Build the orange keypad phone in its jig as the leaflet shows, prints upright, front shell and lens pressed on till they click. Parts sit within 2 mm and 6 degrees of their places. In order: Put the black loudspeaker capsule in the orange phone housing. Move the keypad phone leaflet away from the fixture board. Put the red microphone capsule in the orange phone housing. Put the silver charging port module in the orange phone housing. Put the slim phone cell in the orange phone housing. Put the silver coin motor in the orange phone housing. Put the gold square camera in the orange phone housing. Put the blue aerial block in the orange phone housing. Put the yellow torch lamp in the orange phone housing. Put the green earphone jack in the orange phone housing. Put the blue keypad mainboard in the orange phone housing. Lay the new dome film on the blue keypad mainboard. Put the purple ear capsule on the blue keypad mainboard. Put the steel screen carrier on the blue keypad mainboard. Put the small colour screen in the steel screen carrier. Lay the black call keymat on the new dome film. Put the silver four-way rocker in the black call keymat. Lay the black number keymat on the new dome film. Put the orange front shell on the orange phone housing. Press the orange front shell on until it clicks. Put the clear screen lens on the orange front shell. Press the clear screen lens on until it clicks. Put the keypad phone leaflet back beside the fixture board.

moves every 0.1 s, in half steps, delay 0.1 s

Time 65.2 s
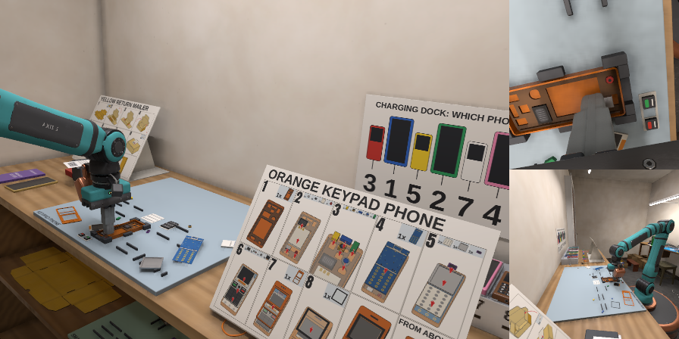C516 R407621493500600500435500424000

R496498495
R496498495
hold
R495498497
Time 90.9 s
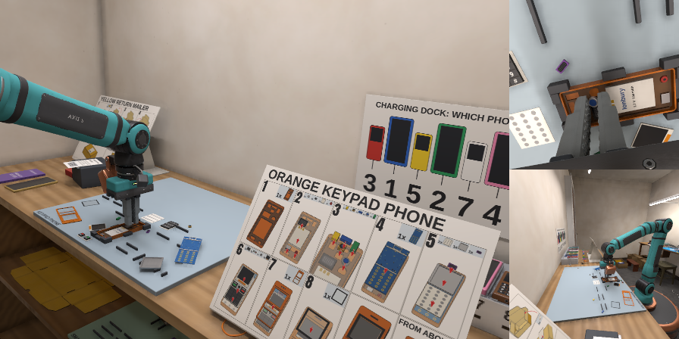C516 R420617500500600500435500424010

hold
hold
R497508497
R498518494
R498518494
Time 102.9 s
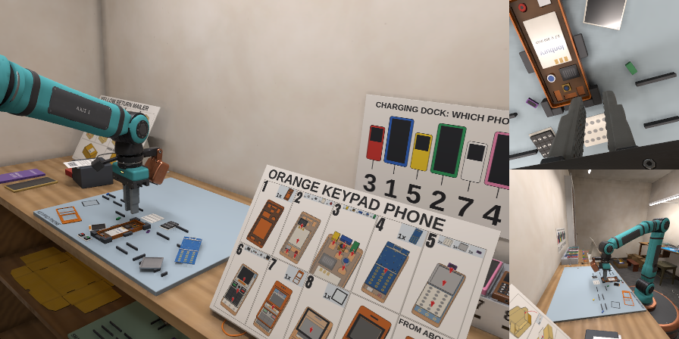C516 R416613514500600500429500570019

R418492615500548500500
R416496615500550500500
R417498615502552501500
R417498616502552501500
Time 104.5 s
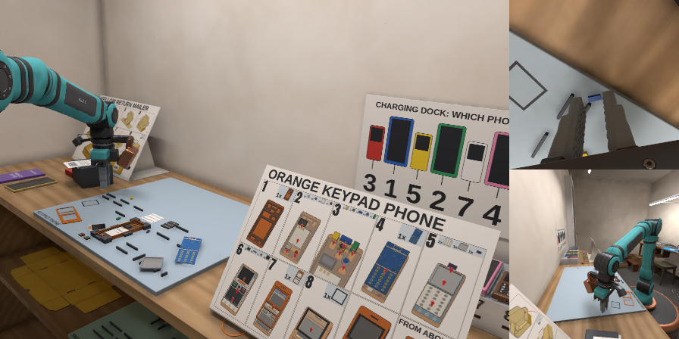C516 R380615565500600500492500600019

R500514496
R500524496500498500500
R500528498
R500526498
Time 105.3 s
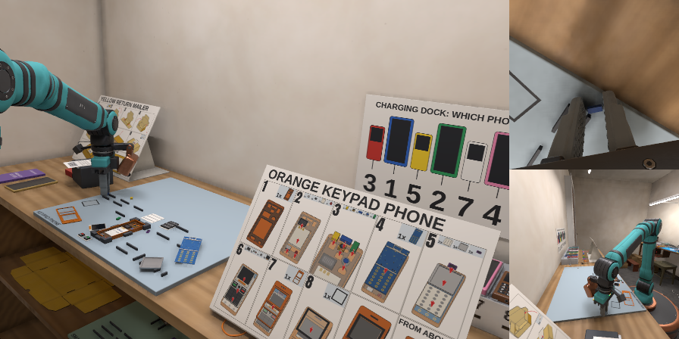C516 R380622565500600500491500600019

R500498498500500500497
hold
R500498498500500500497
hold
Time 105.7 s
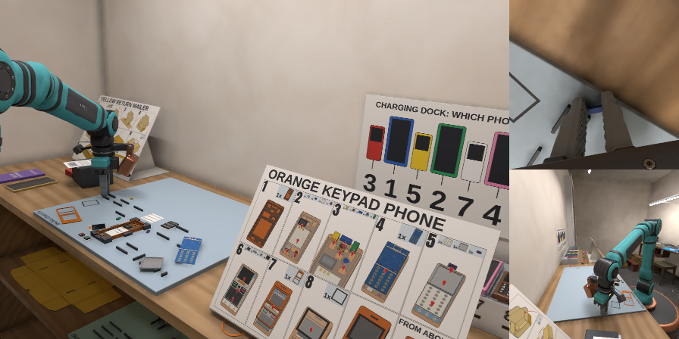C516 R380622565500600500491500600015

R500496498502500500497
hold
hold
R500496496500500500500
hold
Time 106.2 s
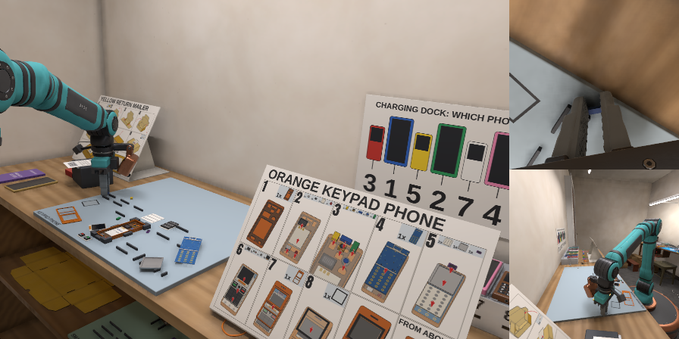C516 R380622565500600500491500600015

hold
R500498498
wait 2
R500494498
R500490498
R500480498
R503472494
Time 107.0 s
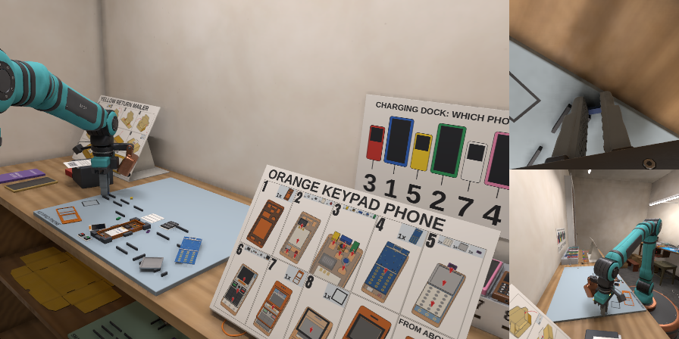C516 R380621565500600500491500600015

R512462483500498500500
R525456464500492500500
R546456434500482500500
R564462408500472500500
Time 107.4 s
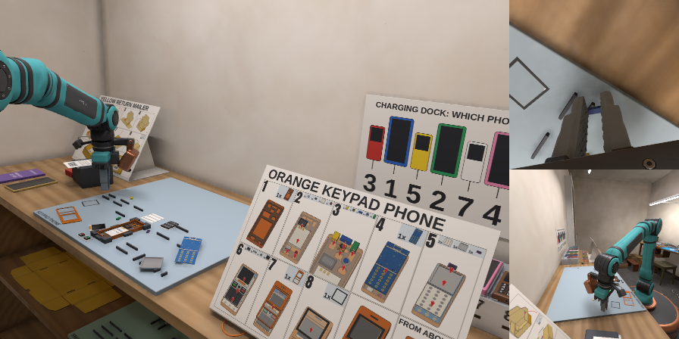C516 R381616563500600500489500599015

R578472387500462500500
R585484377500452500500
R588494373500448500500
R589496371501446498500
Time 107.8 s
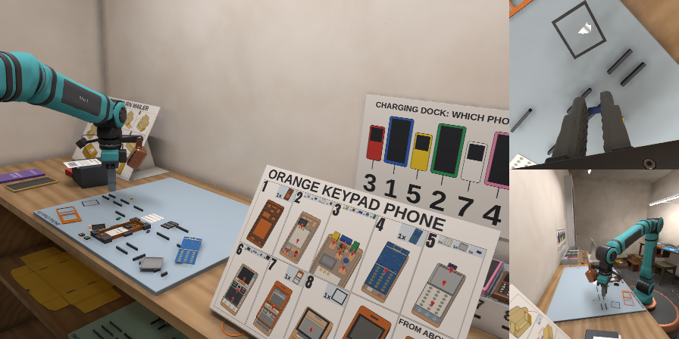C516 R393611546500600500470500595015

R589498370501446498500
R589498370499444497500
R587504375498448499500
R581512383498452499500
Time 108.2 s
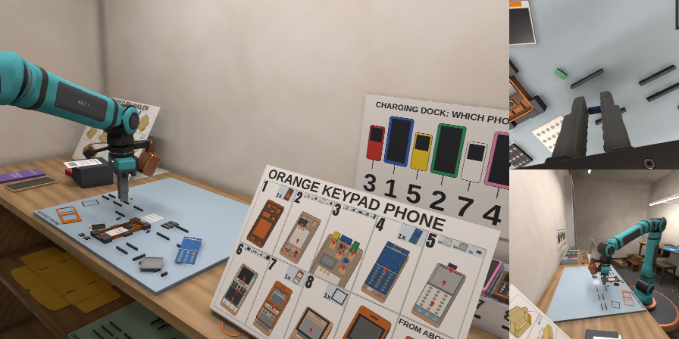C516 R408611525500600501442499581015

R565526403498466499500
R547534428499478499500
R527528458
R512514481
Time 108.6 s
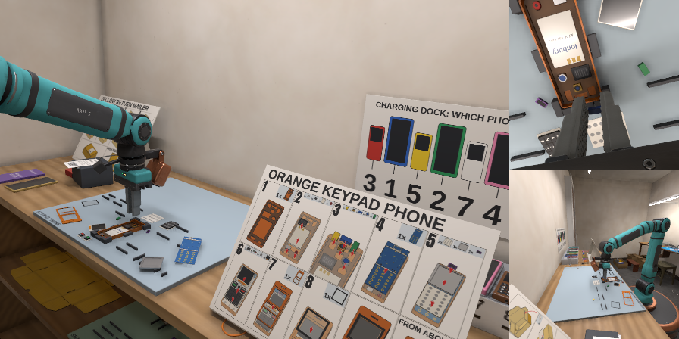C516 R420615508499600500425499566015

hold
hold
hold
R497512500
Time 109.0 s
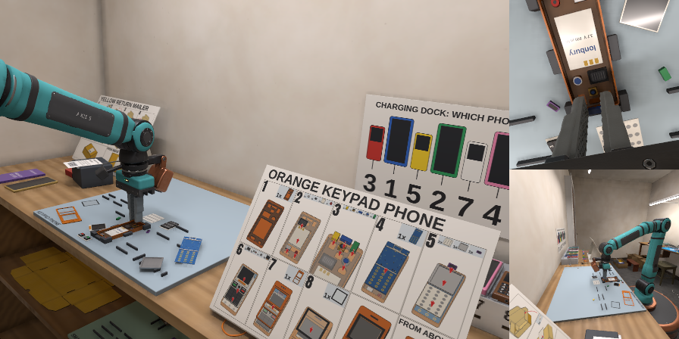C516 R421617506500600500424500565015

R497526500
R497526500
R497516500
hold
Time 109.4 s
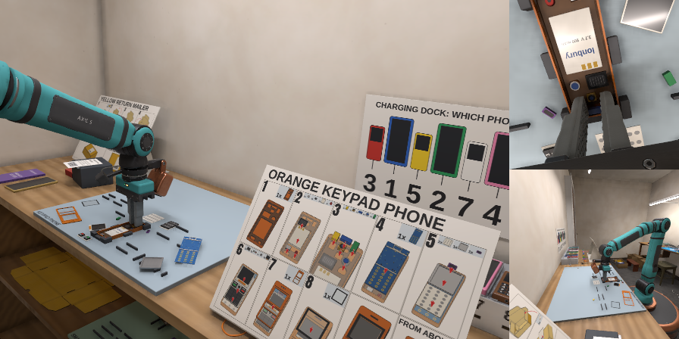C516 R421621506500600500424500565015

R499500498502500499504
hold
hold
hold
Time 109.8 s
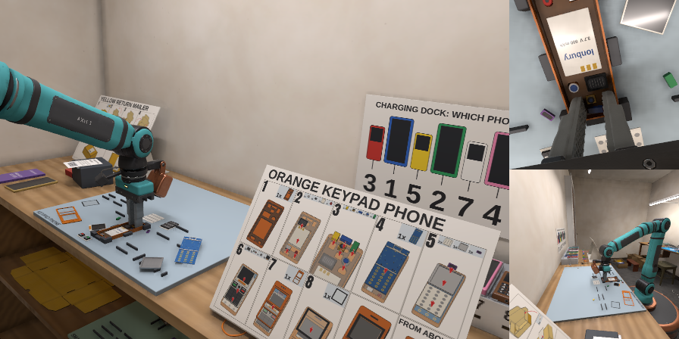C516 R421621506500600500424500565019

hold
R500498497
R502498496
hold
R503496497
R503496497
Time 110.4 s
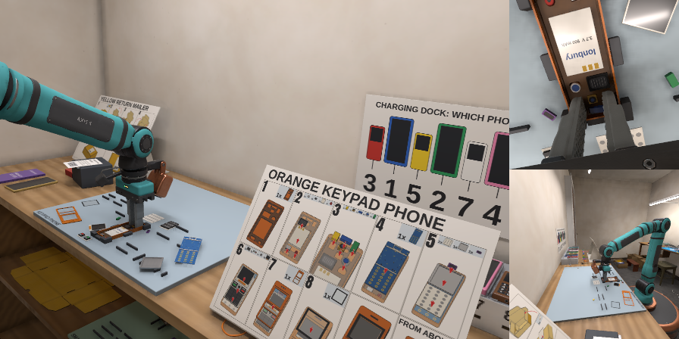C516 R421621506500600500424500565019

R503494497
hold
hold
R500496497
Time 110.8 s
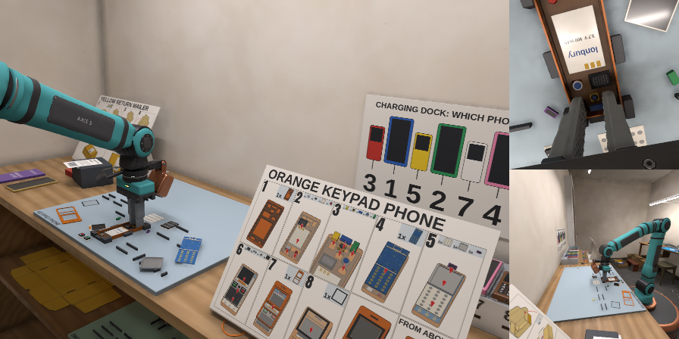C516 R422621506500600500424500565019

hold
R499498498
R498498501
R498496501
R497492500
R499488498
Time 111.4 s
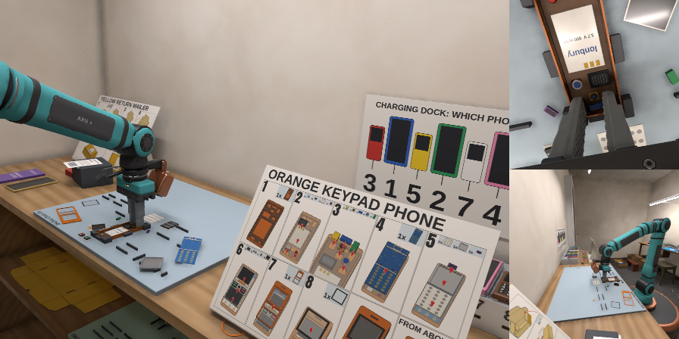C516 R422620506500600500424500565019

R499484498
R499480498
R499478498
R499482498
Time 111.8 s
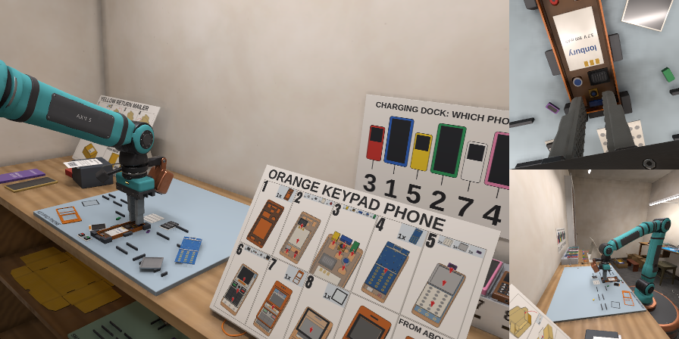C516 R422618506500600500424500565019

hold
hold
hold
R489484530500508500500
R477472565500516500500
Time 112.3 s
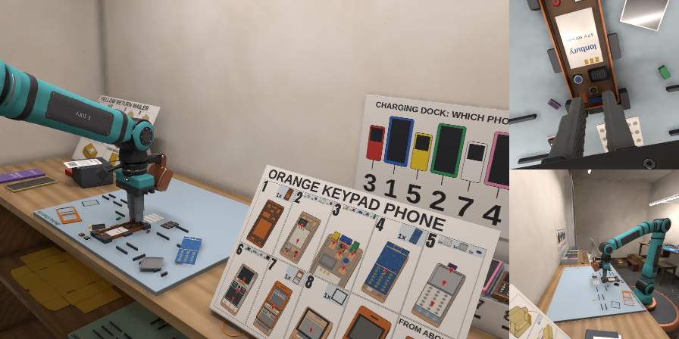C516 R422616506500600500424500565019

R465470605500530500500
R455476628500544500500
R451488643501556501500
R448494646502562501500
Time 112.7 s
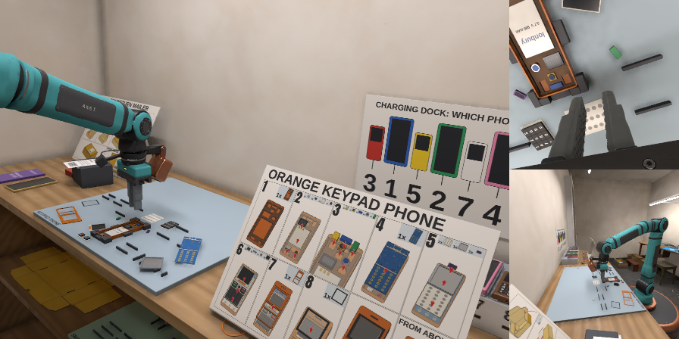C516 R417612520501600500434501576019

R447498647502564501500
R449502644502560501500
R456512625502548501500
R466520598502534501500
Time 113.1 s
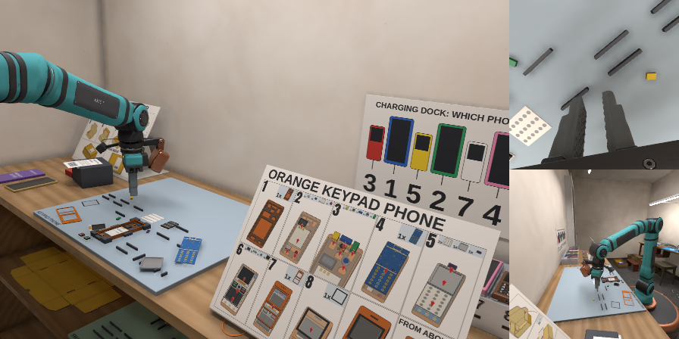C516 R409612545501600500465500594019

R479516558
hold
hold
hold
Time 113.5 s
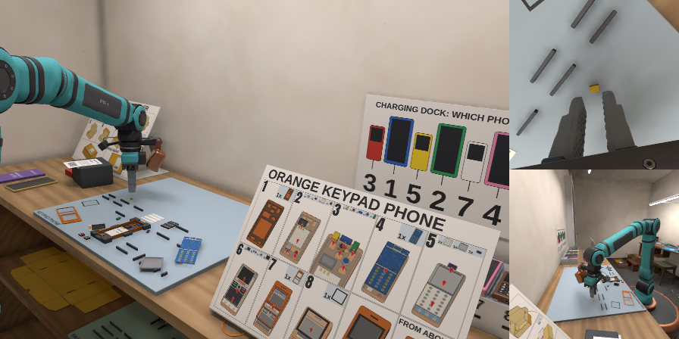C516 R404615558501600500479500598019

hold
R500510498
R500520498
R500528498
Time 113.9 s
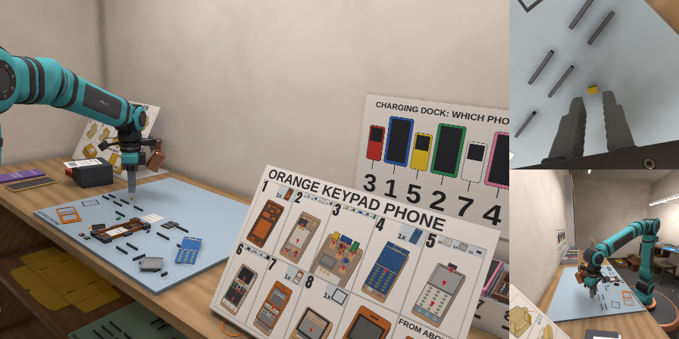C516 R404616558500600500479500598019

R500528498
R499522496
R499514496
R500506498
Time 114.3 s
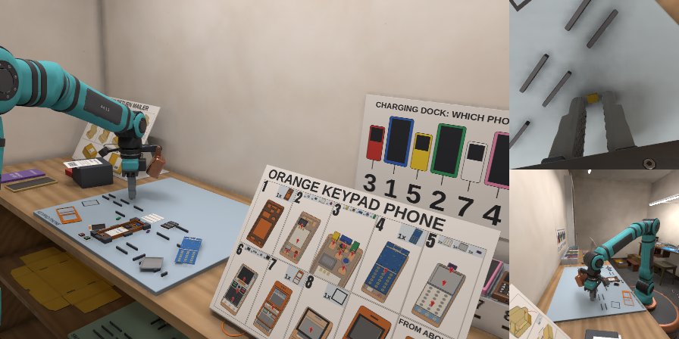C516 R404621558500600500479500598019

hold
hold
R500498498500500500497
hold
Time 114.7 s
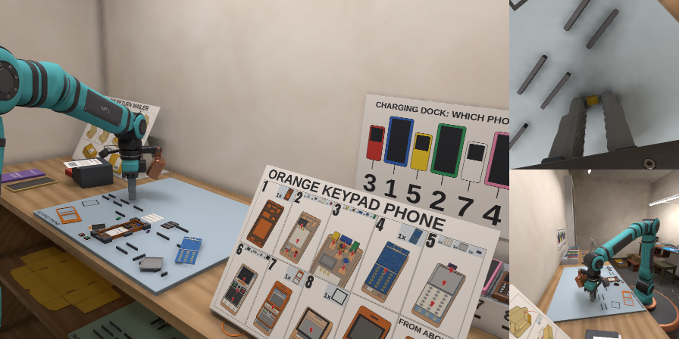C516 R404622558500600500479500598018

R498498498500500500497
hold
R500496498500500500497
hold
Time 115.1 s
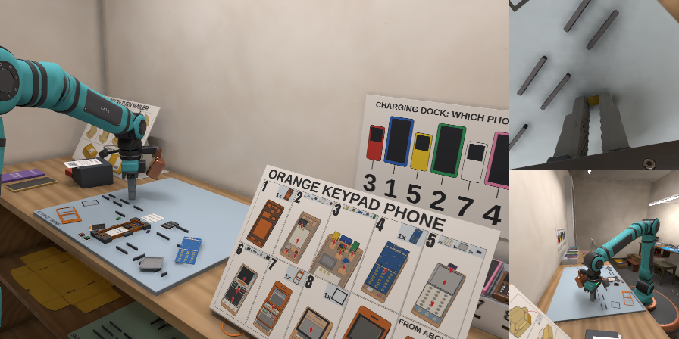C516 R404622558500600500479500598010

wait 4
R501498496
hold
hold
hold
R500494498
R501488496
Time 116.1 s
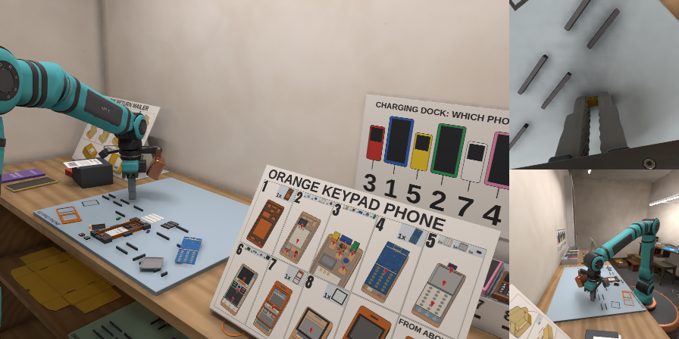C516 R404622558500600500479500598011

R502470488500502500500
R507454475500506500500
R516444442500518500500
R527448407500534500500
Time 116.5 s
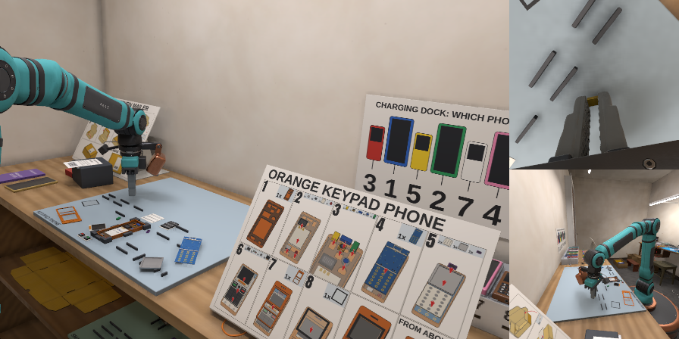C516 R405617556500600500481500598011

R533462380500554500500
R538478364500572500500
R539490357500582500500
R540498357500586500500
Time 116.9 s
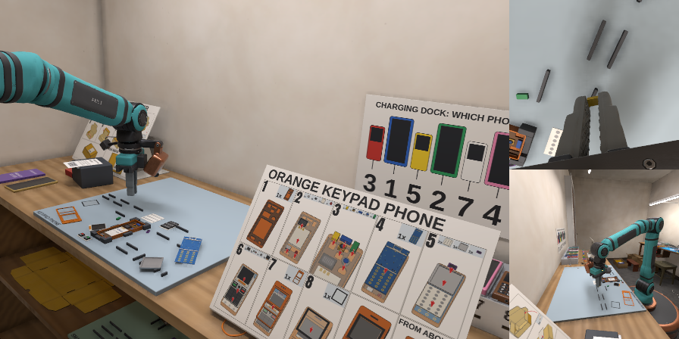C516 R410611537500600500513499599011

R540506360498582500500
R537514370498574501500
R529526393498554501500
R520534422499534498500
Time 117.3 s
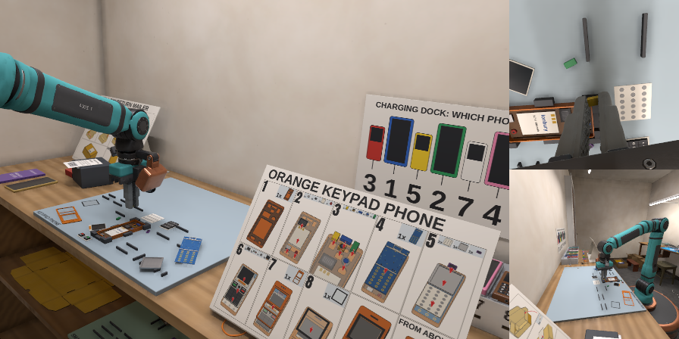C516 R417613514500600501556500583011

R512528455499518498500
hold
hold
hold
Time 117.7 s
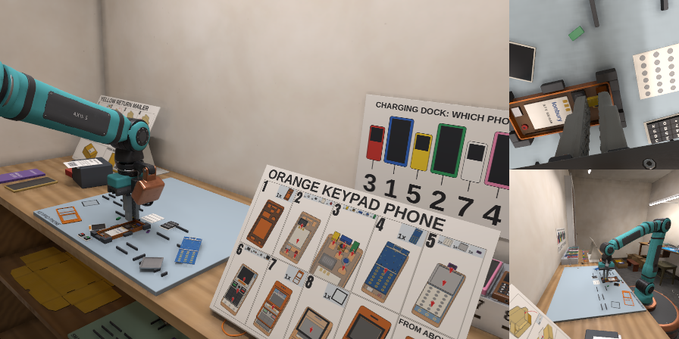C516 R419617507500600500565500576011

hold
R499510498
R499522498
R499524498
hold
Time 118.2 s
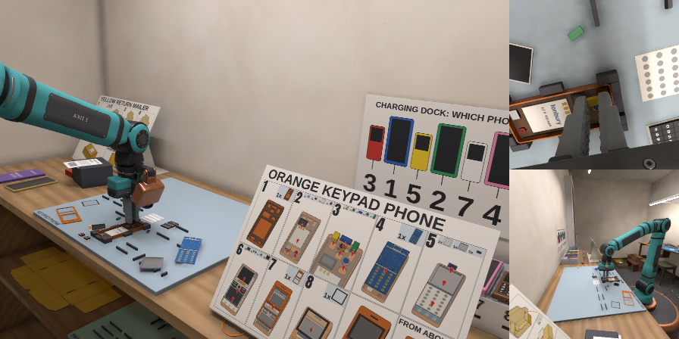C516 R419619507500600500565500576011

hold
R499500498500500500503
hold
hold
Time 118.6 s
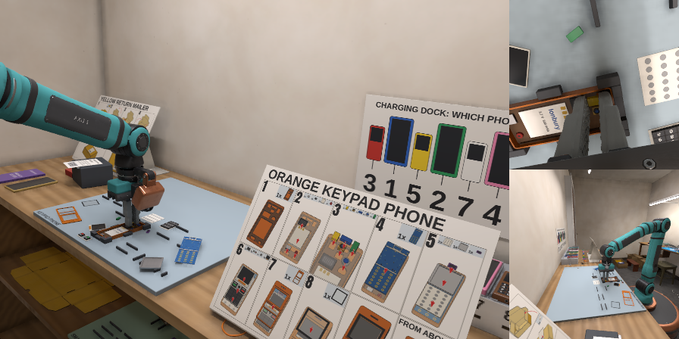C516 R419621507500600500565500576014

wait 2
R499496496
R500492497
R500488497
R499486498
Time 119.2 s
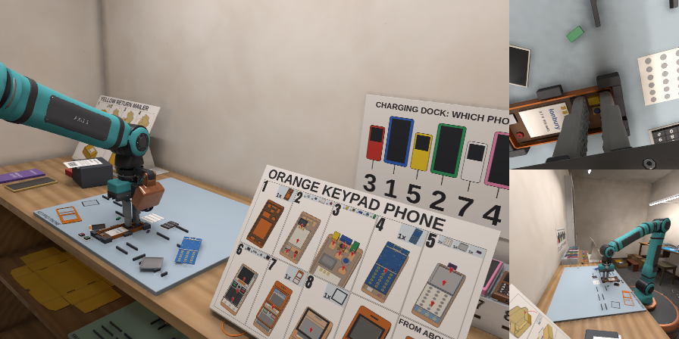C516 R419620506500600500565500576014

R499486498
R499486498
hold
hold
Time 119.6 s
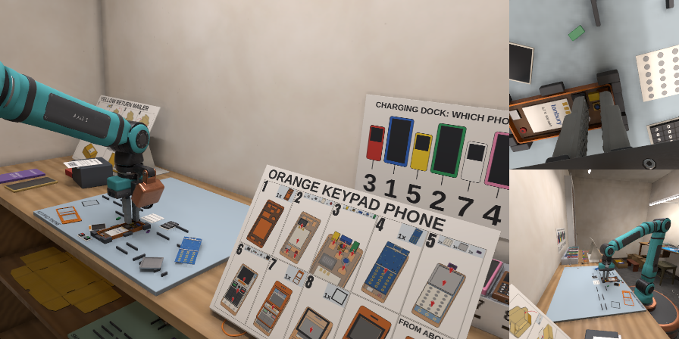C516 R419618506500600500565500576014

hold
hold
R491502487500500500486
R484506475
R485508473
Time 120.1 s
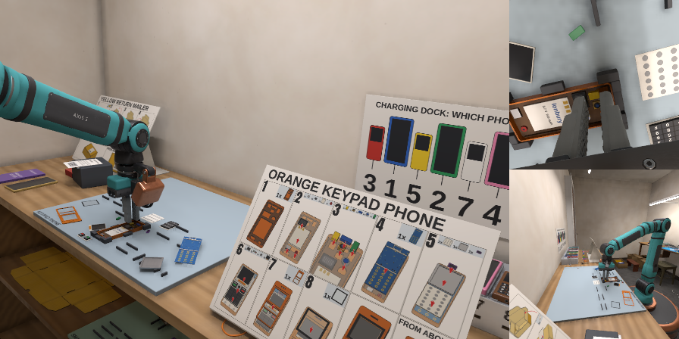C516 R418618506500600500565500576014

R491510484
R498508494
R499506498
R500502500
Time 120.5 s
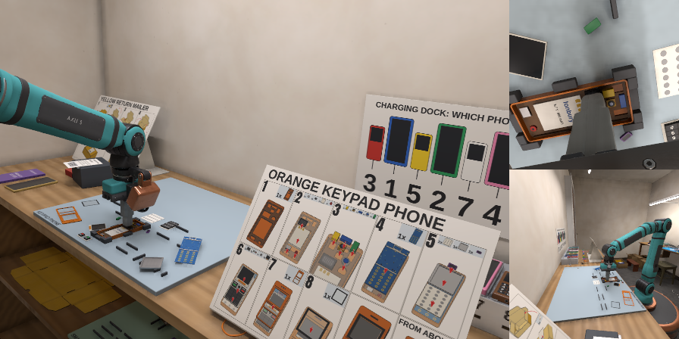C516 R417620503500600500565500576000

R501500502
R503498503
R503498503
R503498503
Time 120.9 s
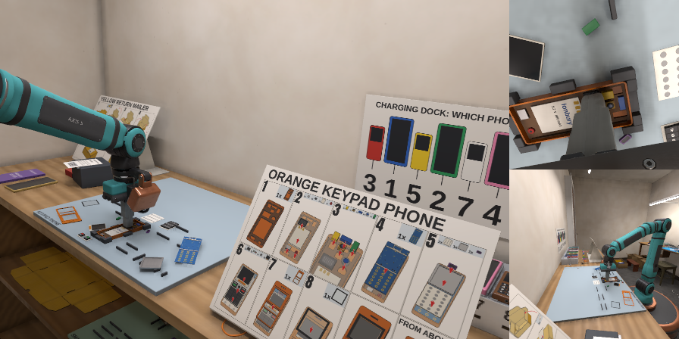C516 R417620504500600500565500576000

hold
R501498502
R501498502
R501498502
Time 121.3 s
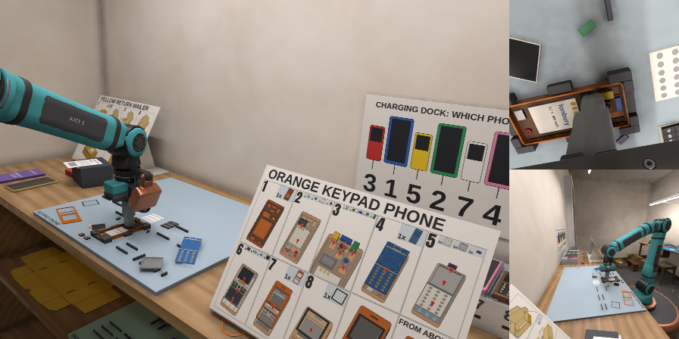C516 R417620504500600500565500576000

R501498502
R501498502
R501498502
R501498504
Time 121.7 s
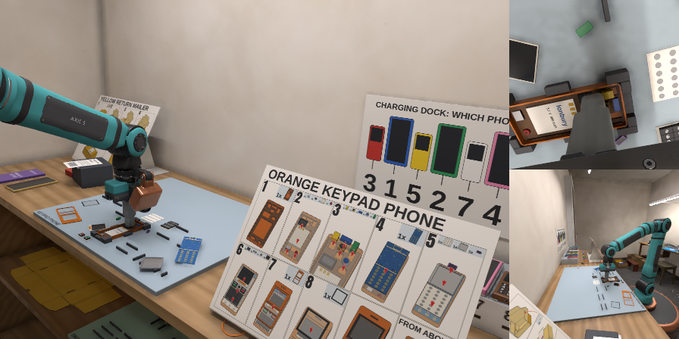C516 R418620505500600500565500576000

hold
R500498503
R501498502
hold
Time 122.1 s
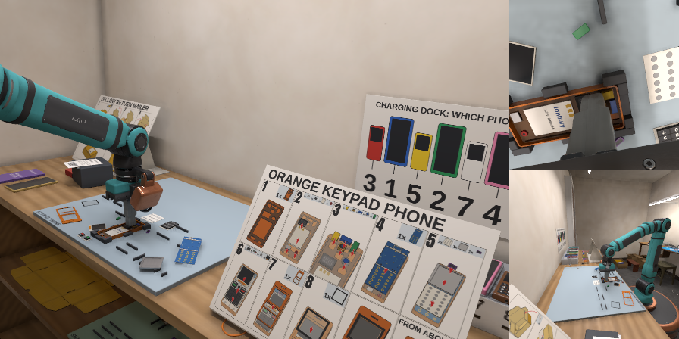C516 R418620505500600500565500576000

hold
R497496497
R496496495
R495494494
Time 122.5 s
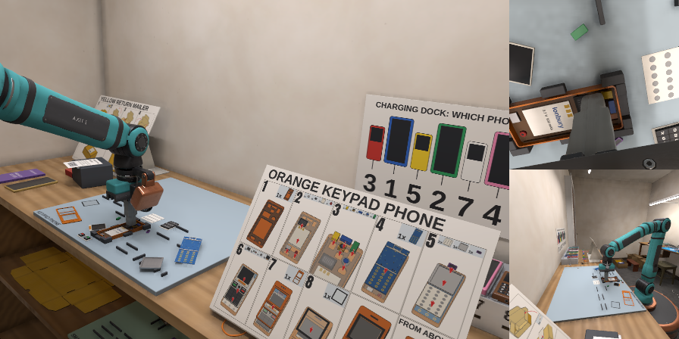C516 R418620506500600500565500576000

R496492495
R496488495
R497486497
R499482498
